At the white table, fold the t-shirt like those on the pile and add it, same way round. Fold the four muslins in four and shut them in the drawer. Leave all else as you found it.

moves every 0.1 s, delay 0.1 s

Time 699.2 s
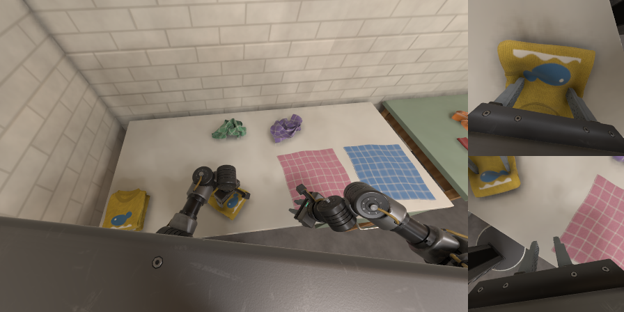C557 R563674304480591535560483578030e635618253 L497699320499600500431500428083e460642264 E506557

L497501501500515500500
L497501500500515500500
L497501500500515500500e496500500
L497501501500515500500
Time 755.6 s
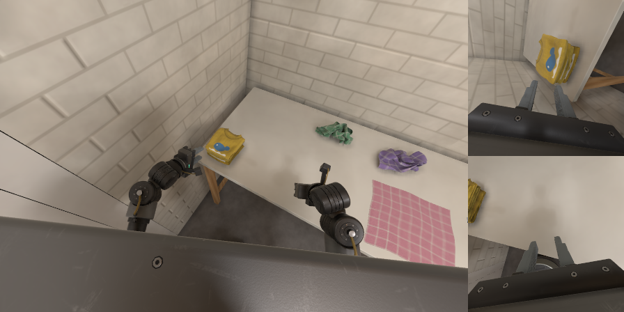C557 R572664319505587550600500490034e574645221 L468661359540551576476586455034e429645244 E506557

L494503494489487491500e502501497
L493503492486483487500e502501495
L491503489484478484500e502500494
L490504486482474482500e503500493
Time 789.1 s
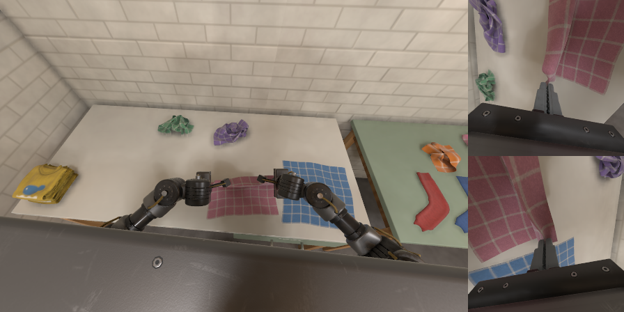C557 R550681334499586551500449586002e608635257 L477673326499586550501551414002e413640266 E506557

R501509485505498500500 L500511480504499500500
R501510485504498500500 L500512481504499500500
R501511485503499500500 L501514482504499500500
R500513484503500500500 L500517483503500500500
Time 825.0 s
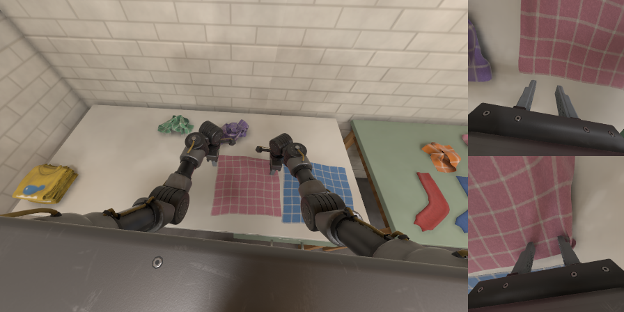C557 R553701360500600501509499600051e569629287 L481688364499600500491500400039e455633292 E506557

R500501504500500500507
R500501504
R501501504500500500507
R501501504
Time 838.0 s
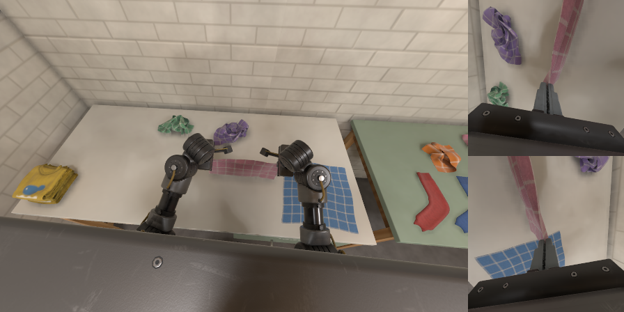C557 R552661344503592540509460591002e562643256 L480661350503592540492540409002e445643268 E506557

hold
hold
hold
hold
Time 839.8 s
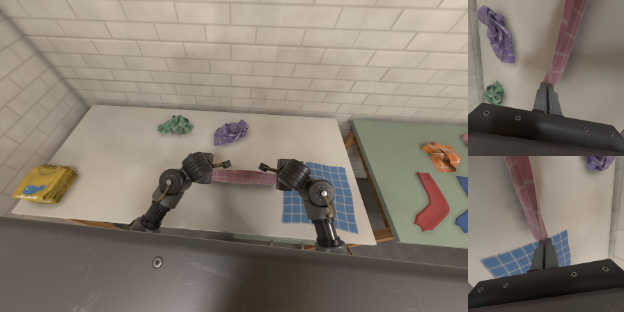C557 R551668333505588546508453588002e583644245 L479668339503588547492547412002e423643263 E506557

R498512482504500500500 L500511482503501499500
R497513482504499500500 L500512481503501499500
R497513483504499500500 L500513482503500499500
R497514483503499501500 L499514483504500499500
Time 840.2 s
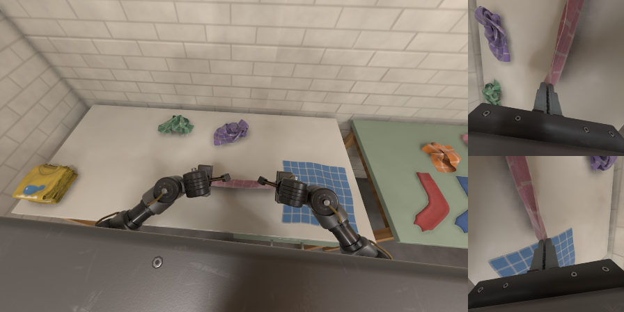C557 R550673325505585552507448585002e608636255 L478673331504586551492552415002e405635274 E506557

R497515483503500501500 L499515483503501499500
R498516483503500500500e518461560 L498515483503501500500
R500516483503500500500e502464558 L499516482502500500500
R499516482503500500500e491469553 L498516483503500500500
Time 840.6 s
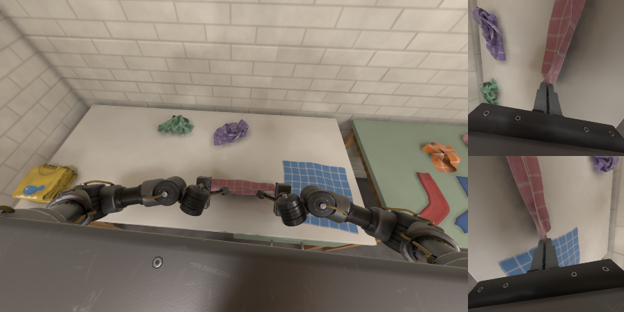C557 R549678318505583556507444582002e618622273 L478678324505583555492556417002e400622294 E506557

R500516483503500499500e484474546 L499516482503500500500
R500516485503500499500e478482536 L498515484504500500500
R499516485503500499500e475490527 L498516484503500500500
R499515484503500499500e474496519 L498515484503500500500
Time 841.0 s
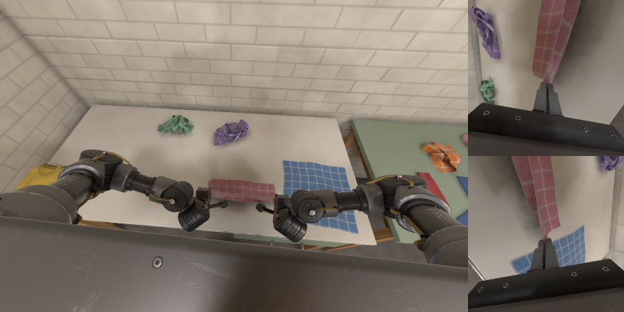C557 R549685310505580560507439579002e609610296 L477685317506580560493560421002e414610315 E506557

R499515484503500500500e474501513 L498515484503500500500
R498515484503500500500e475504509 L498515484504500500500
R498516484503500499500e477508504 L499516484503500500500
R499515485503500499500 L499514485503500500500
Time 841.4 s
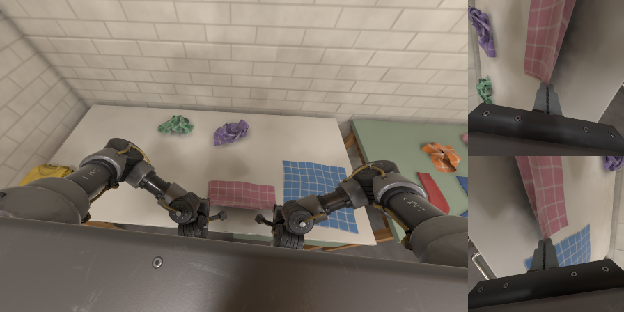C557 R548691305505577563507436577002e601611301 L476691311506577563493564423002e423610318 E506557

R499513486503500500500 L499513486503500500500
R498510488 L499510488
R499508491501500500500 L499508492501499500500
L499504496
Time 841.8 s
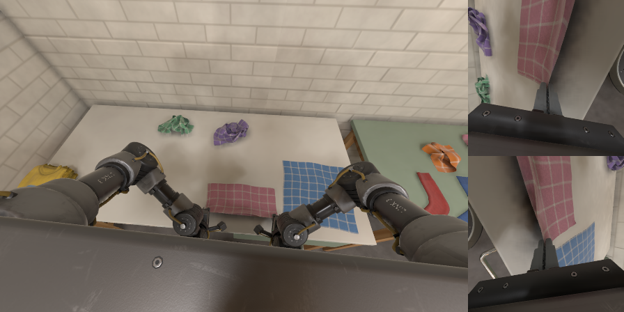C557 R548697298505575566507433574002e592614300 L476697305506575566493567426002e432614316 E506557

hold
hold
hold
hold
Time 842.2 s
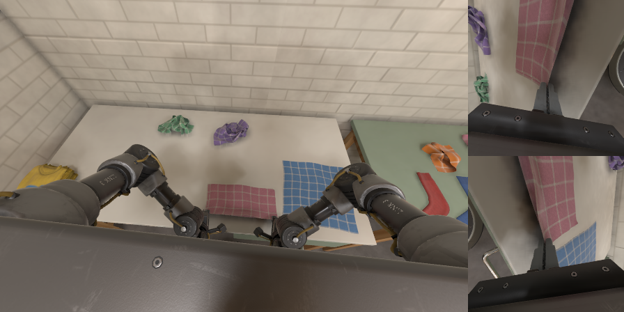C557 R548698298505574567507433574002e592615300 L475698304506574567493567426002e432615316 E506557

R500500498501501499500 L500500498
R500500497500501499512 L500500497500501500512
R500500496498500500500 L500500496499501500500
R499499497497500501500 L500499497497500500500
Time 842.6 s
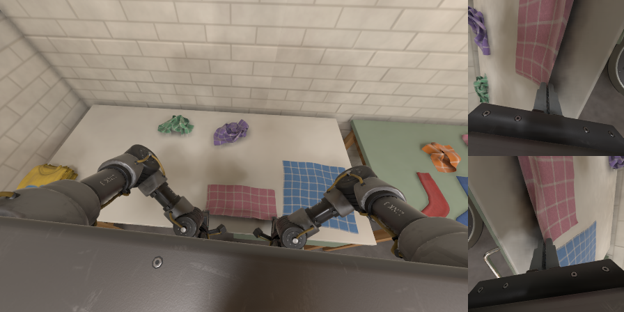C557 R548698297507575566507433574010e593616299 L475698303506575566493567426009e432615316 E506557

R499499498496500500500 L500499498495500500500
R500499498495500500500 L499499497495500500500
R500501496494500501500 L499501496495500501500
R500502494494500501500 L499502493494500501500
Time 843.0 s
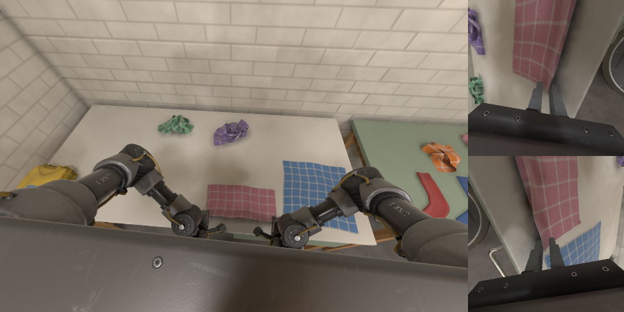C557 R548698295506579561507439579014e597615298 L475698302506579561493561421014e428615315 E506557

R499502491492500501500 L500502491491500501500
R498502488489500501500 L500503489489500501500
R498502487487500501500 L499503487488500501500
R498502488487500501500 L500501487488500501500
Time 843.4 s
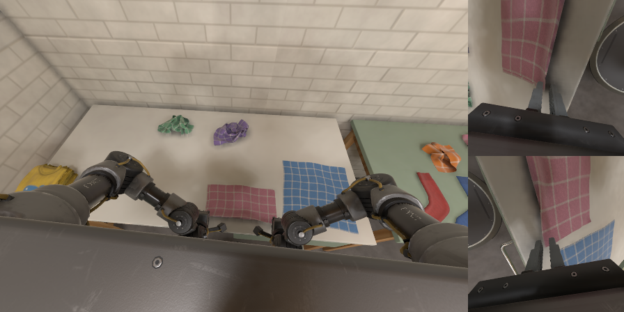C557 R547699291505588548508452587014e606618290 L475699297504587548492549413014e416618308 E506557

R498499489490500502500 L501498489489500500500
R498495491493500502500 L499496492492500500500
R498488494 L499489494496500500500
R500484496499500500500 L499483496
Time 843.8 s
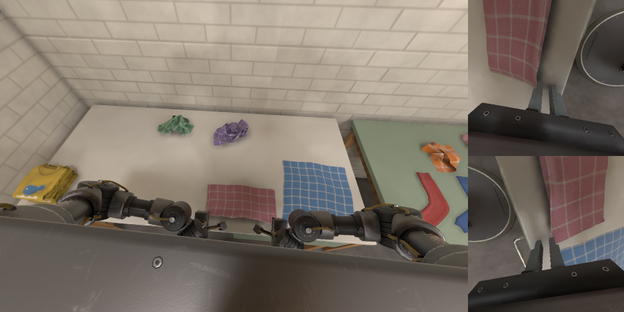C557 R547698288504593538509462592014e613624276 L475698294503593537491538408014e405625293 E506557

R500481498500502500500e501521441 L500480498501498499500e490513462
R502482499501504501504e498517448 L500482500501496498504
R503484501501506502500e498510463 L499484501500494497500
R504485504501507503507e500505471 L497486504500493497503
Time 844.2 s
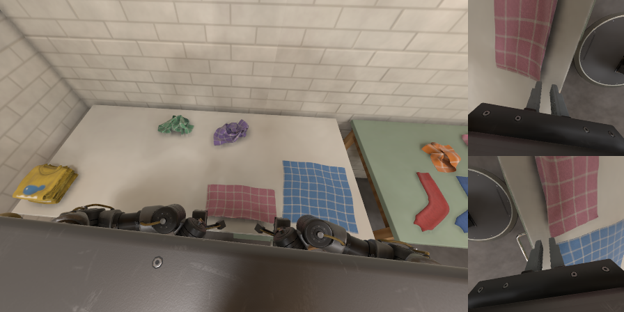C557 R547691287504593537512463592014e615633252 L474691293504593537495537407018e399631276 E506557

R505486505501508503500e500503474 L495487506500493497500
R507487506501508503503e500503475 L494487507500493497503
R509487506501508503500 L492488508500492497500
R510487507501507503500 L491488509501492497500
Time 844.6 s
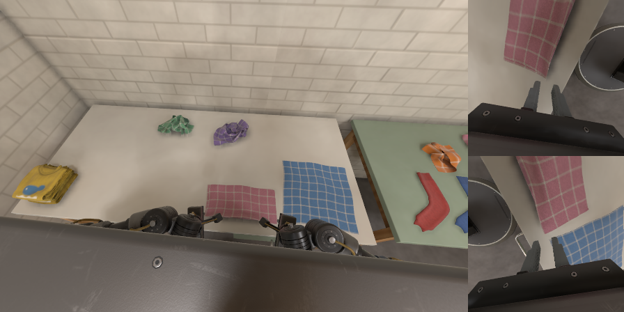C557 R550685288504593537524463590024e614635239 L472685295504593537506536407024e396633265 E506557

R512488510501507503500 L490488512501492497500
R513490512501508503505 L489489514500492497505
R513490513501508503500 L488491515500493497500
R513491512501506503500 L488492515500494497500
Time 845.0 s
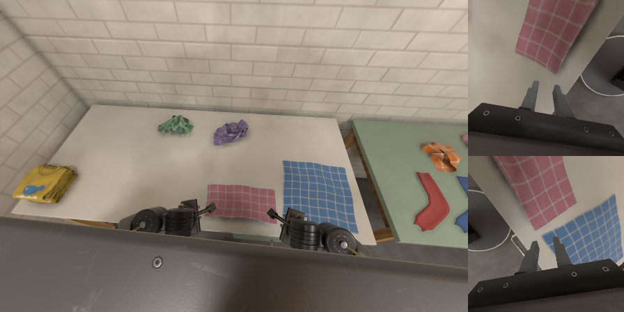C557 R555681292504593537535464586029e613635228 L468681300504593537519536409029e393633256 E506557

R511493511501505502500 L490494513500495498500
R509495509501504501500 L493496510500496499500
R506497506 L496497507
R503499503500501500500
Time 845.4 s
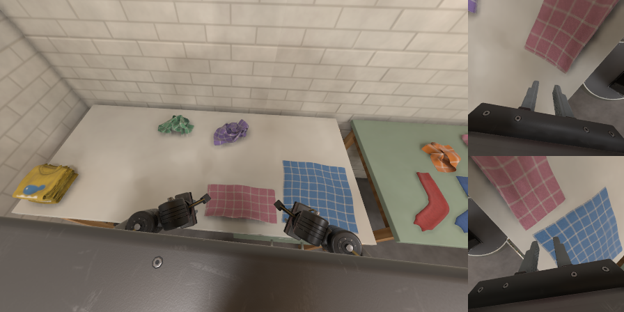C557 R559679297504593538542464584029e608637220 L464679305504593537526535410029e395635247 E506557

hold
hold
hold
B500500499
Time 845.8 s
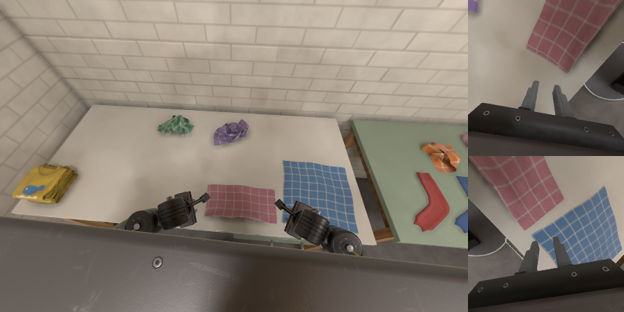C557 R560678297504593538542464583029e607637219 L464679305503593537526535410029e395634246 E506557

B500500494
B500500487
B500500480
R500500499 L501500500 B500500473
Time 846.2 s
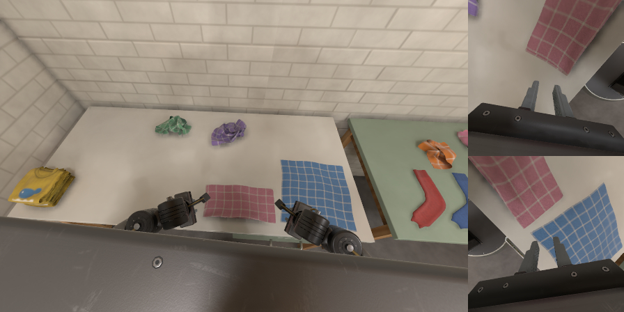C557 R560678297504593538542464583029e608637220 L464679305503593537526535410029e395634245 E506557

B500500467
B500500461
B500500455
B500500449
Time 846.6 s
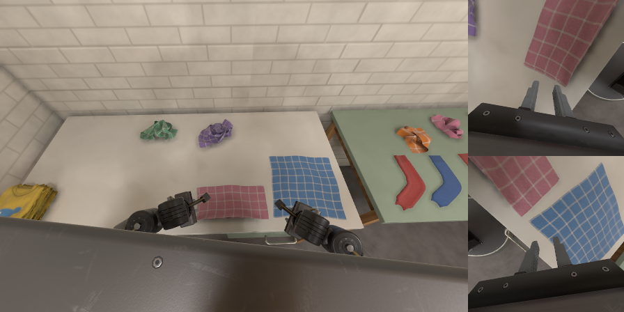C557 R560678297504593538542464583029e608637219 L464679305503593537526535410029e395635246 E506557

B500500444
B500500439
R501500499 L501500500 B500500435
B500500431
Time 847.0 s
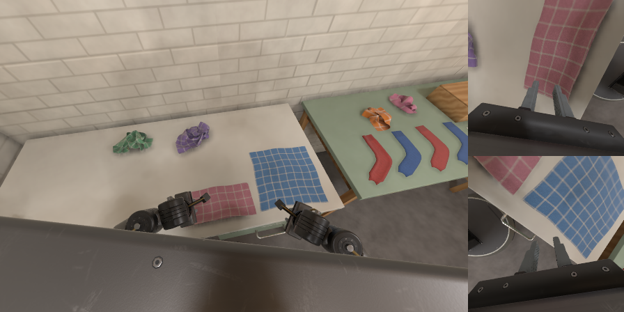C557 R559678297504593538542464583029e608637222 L464679305503593537526535410029e395635244 E506557

B500500427
L500499500 B500500424
B500500420
B500500418
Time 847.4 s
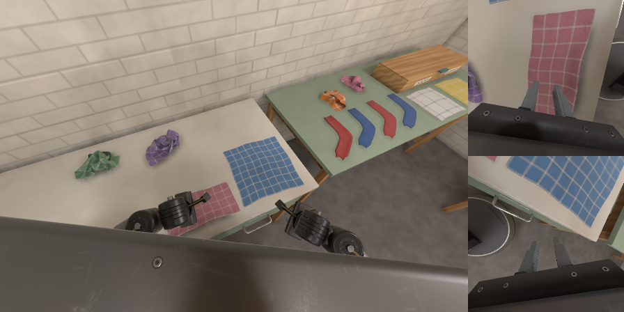C557 R560678296504593538542464583029e608637219 L464678305503593537525535410029e395635246 E506557

B500500416
B500500416
B500500416
R500500500 L500500500 B500500415
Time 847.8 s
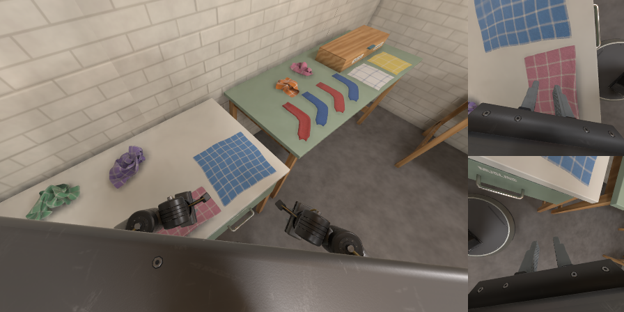C557 R560678296504593538542464583029e608637219 L464678305503593537526535410029e395635246 E506557

B500500416
B500500415
B500500418
B500500420
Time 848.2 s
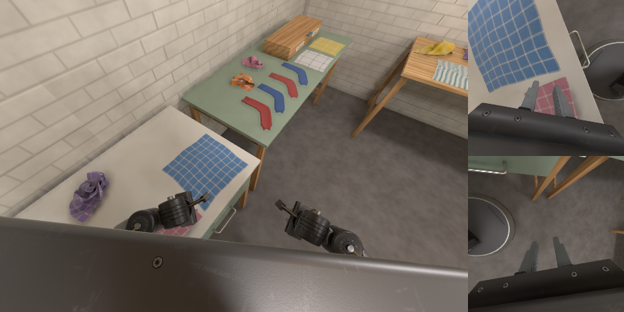C557 R560679296504593538542464583029e608637219 L464678305503593537526535410029e395635246 E506557

B500500423
B500500426
B500500430
B500500435
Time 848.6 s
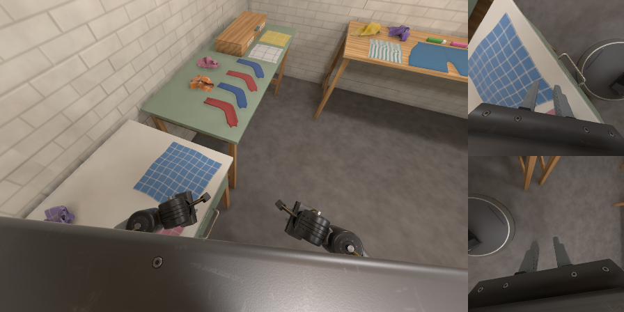C557 R560679296504593538542464583029e608637222 L464678305503593537526535410029e395635244 E506557

B500500438
B500500443
B500500448
B500500455
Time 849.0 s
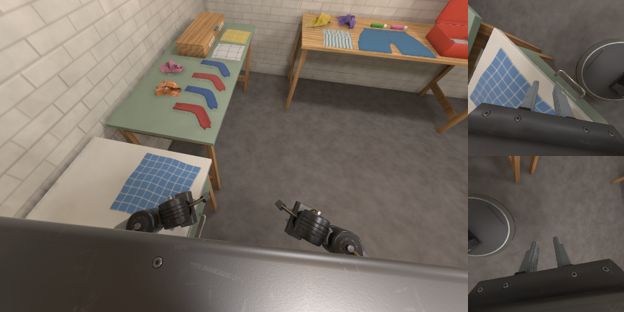C557 R560679296504593538542464583029e608637221 L464678305503593537526535410029e395635244 E506557

R499500500 B500500460
L499500500 B500500466
B500500473
B500500479
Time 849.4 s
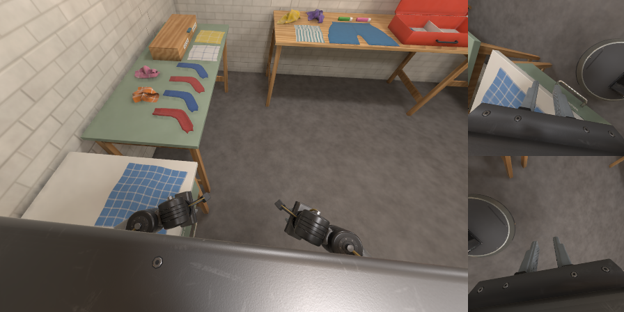C557 R559679296504592538542464583029e608637220 L464678305503593537525535410029e395635245 E506557

B500500486
R499500501 L499500499 B500500492
hold
hold
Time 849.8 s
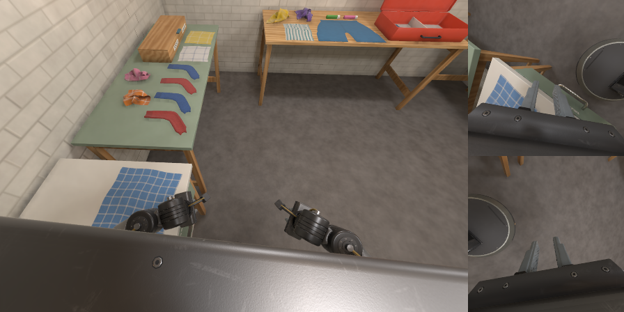C557 R559679297504592538542464583029e608637220 L464678305503593537526535410029e395635246 E506557

hold
hold
B502500500
B510500499
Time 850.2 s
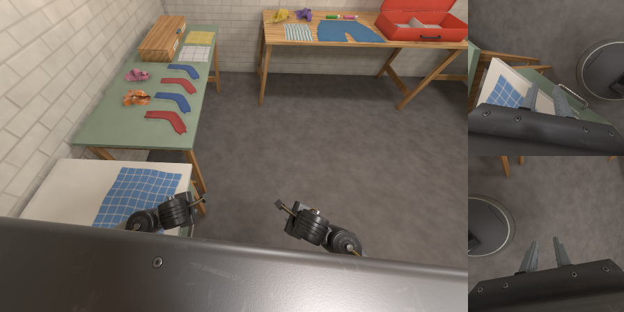C557 R559679297504593538542464583029e608637220 L464678305503593537526535410029e395634246 E506557

B520500499
B531500499
B540500498
B549500498
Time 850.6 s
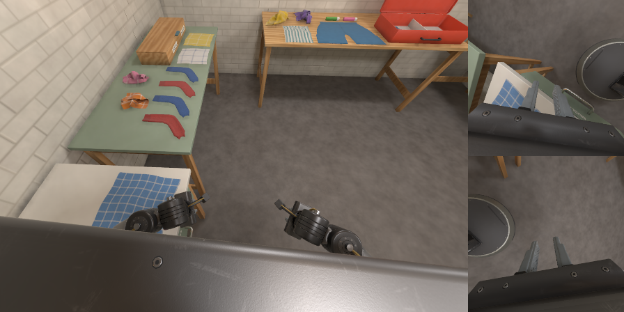C557 R559678297504592538542464583029e608637220 L464678306503593538526536410029e395634247 E506557

B556500498
B561500497
B565500497
B566500497
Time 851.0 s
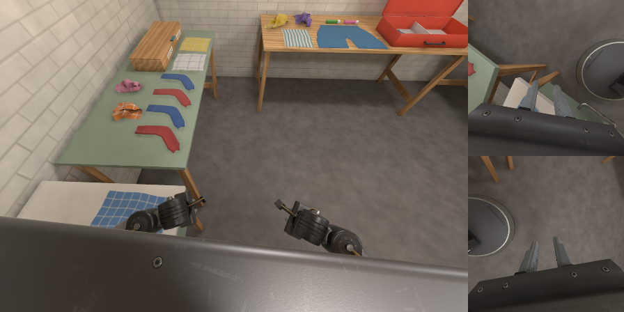C557 R559679297504592538542464583029e608637220 L464678305503593537526535410029e395634247 E506557

B567500497
B566500497
B562500497
B557500497
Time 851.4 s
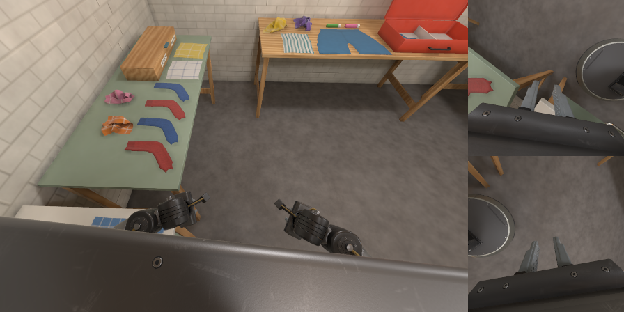C557 R559679296504593538542464583029e607637216 L464679305503593537526535410029e395634242 E506557

B552500497
B543500498
B533500498
B524500499
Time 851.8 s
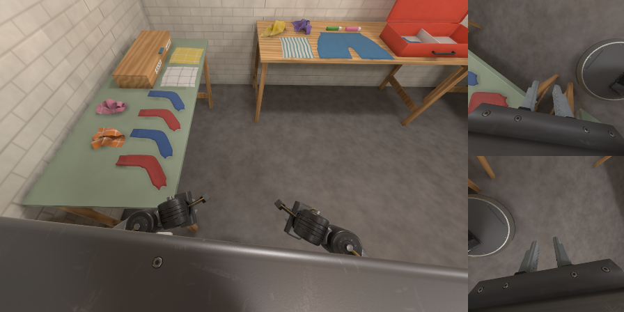C557 R559679296504593537542464583029e608637218 L464679305503593537526535410029e395634245 E506557

B514500500
hold
hold
hold
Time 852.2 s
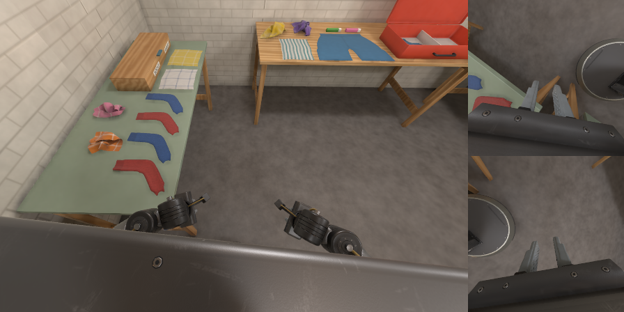C557 R559679296504593538542464583029e608637219 L464679305503593537526535410029e395634246 E506557

hold
hold
hold
B500500503
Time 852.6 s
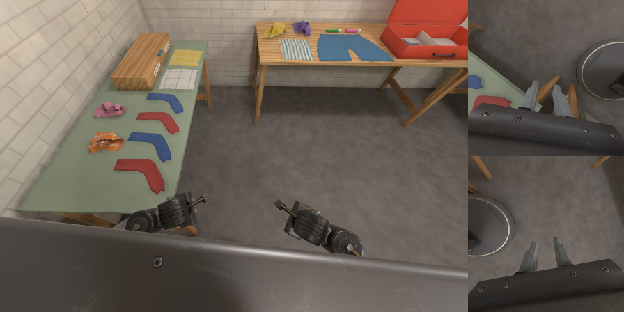C557 R559679297504593538542464583029e608637219 L464679305503593537526535410029e395634246 E506557

B500500508
B500500515
B500500522
B500500529
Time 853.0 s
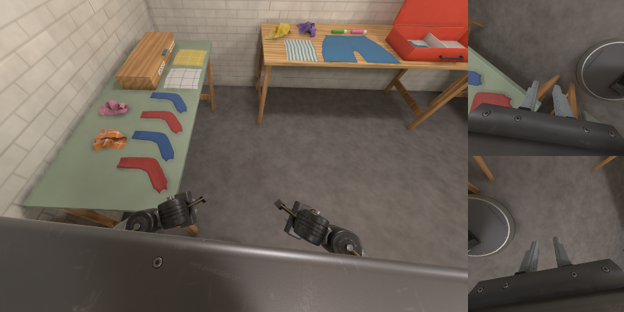C557 R559679297504592538542464583029e608637219 L464678305503593537526535410029e395635247 E506557

L499500500 B500500535
R499500500 B500500541
B500500546
B500500552
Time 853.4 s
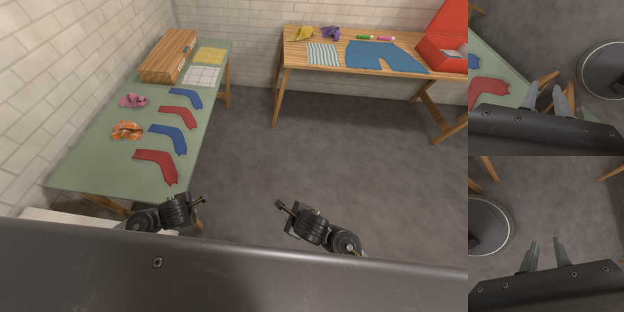C557 R559679297504592538542464583029e608637220 L463678305503593537525535410029e395634246 E506557

B500500557
B500500562
B500500566
B500500571
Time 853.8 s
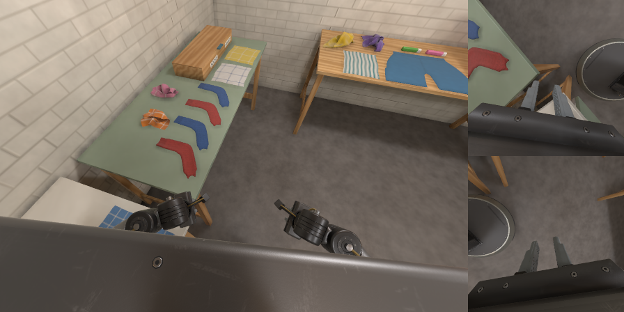C557 R559679297504593538542464583029e608637220 L463678305503593537526535410029e395634246 E506557

L499500499 B500500574
B500500576
B500500579
B500500582
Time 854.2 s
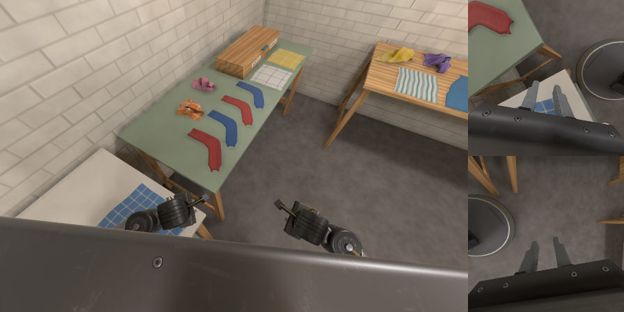C557 R559679297504593538542464583029e608637220 L463679305503593537526535410029e395634246 E506557

B500500583
B500500585
B500500585
B500500585
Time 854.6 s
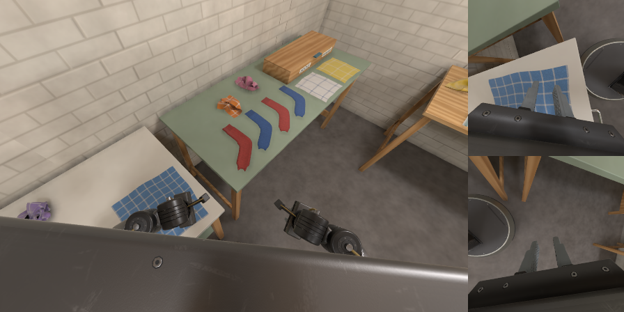C557 R559679297504593538542464583029e608637220 L463679305503593537526535410029e395634246 E506557

B500500585
B500500584
B500500583
B500500580
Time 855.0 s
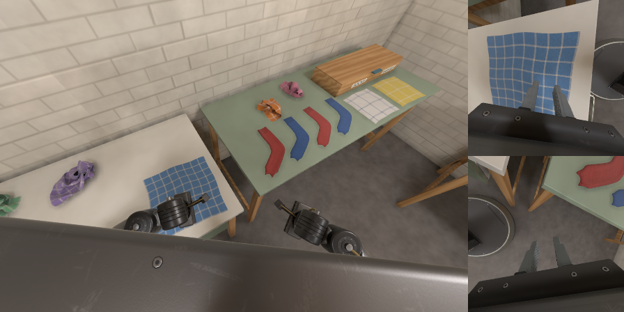C557 R559679297504593538542464583029e608637220 L463679305504593537526535410029e395634246 E506557

B500500579
B500500576
B500500571
B500500568
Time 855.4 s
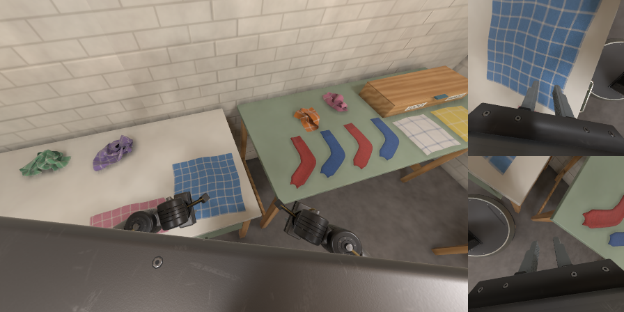C557 R559679297504593538542464583029e608637217 L463679305504593537526535410029e395634249 E506557

B500500563
B500500558
L501500500 B500500554
B500500548
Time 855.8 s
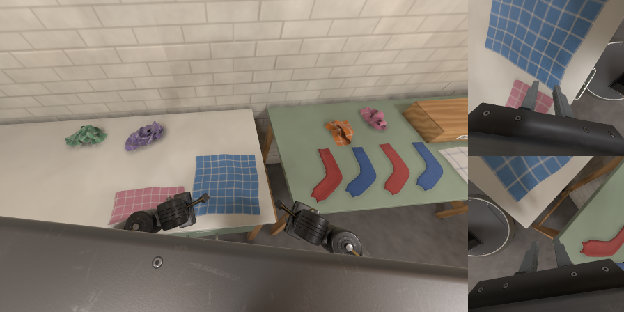C557 R559679297504593538542464583029e608637218 L463679305504593537526535410029e395634248 E506557

B500500543
B500500537
B500500531
B500500524
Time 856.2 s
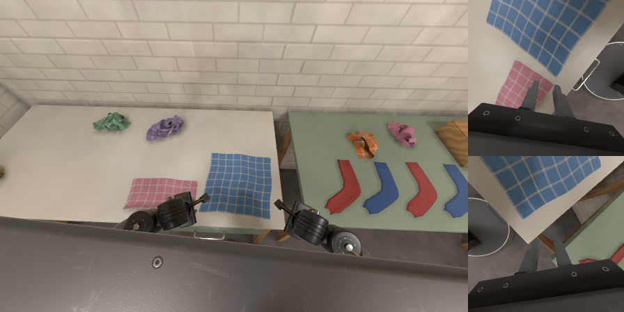C557 R559679297504593538542464583029e608637220 L463679305503593537526535410029e395634246 E506557

B500500517
R501500500 L501500501 B500500511
B500500505
hold
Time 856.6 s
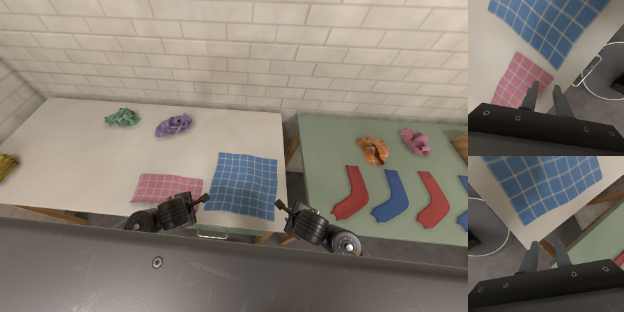C557 R559679297504593538542464583029e608637220 L464679305504593537526535410029e395634246 E506557

hold
R499500505499499500503 L503500506499502500503
R498500510497498500504 L507500512498503501505
R497501515496497499500 L510501518496505502500
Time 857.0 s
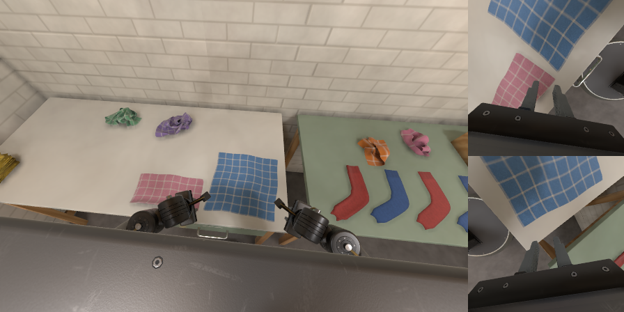C557 R559679299503593536541466585033e601640217 L465679307504593536523534409034e401637242 E506557

R497502518495497499503 L512502523495506502500
R497504523494496499500 L514505527494507502500
R496506525493495499503 L515506529494508503505
R496507526493495499500 L514507529494508503500
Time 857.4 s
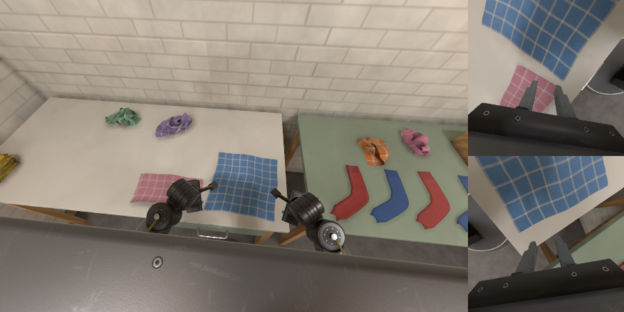C557 R557680306503596529536472589039e585644219 L470680317504596529514528405039e419643239 E506557

R496508525493495499500 L513508528494508503500
R496510524493495499500 L512509527494508503500
R497510524493496499505 L512510526494508503505
R497510523493496499500 L511511525493508503500
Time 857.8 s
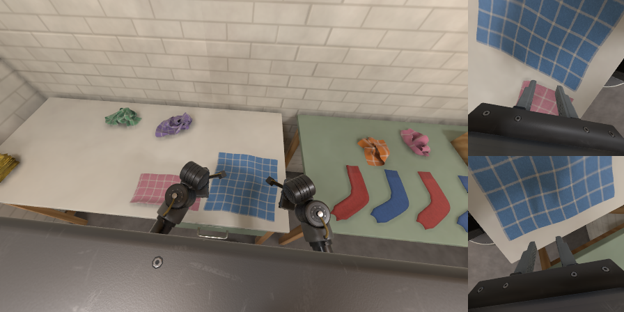C557 R556684316502598519529481594044e572646230 L475684328503598519502519402044e436646249 E506557

R497511524493495499500 L511512525493508502500
R497514523493495500500 L510513524494507502500
R497516523493495501500 L508515523494506502500
R497518522494495501500 L507518521494505502500
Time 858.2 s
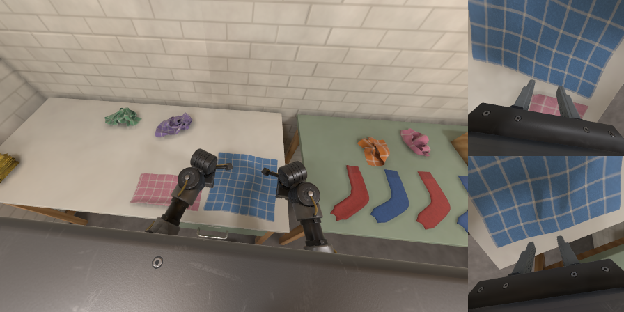C557 R554690327501600507522493597044e566645248 L480690339501600508489508401044e448644265 E506557

R497518520495496501500 L507518519494504501500
R499516516495497500500 L505516515495503501500
R499511512497497500500 L503511510497502500500
R499505506 L501506505499501500500
